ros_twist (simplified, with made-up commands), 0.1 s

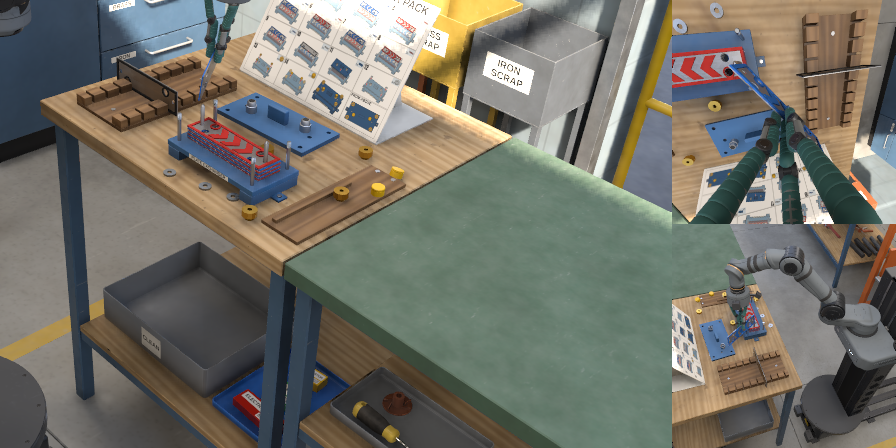R 579 -197 1024, 0 19 -98, -60 79 15, 8. Base. Camera -554 -1477 1812, 64 52 -57, 68 -73 10

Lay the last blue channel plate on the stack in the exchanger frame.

twist: {linear: {x: -0.139, y: -0.235, z: 0.007}, angular: {x: 0.18, y: 0.31, z: -1.04}}
gripper: {position: 0.000}
cmd_vel: {linear: {x: 0.000, y: 0.000}, angular: {z: 0.00}}
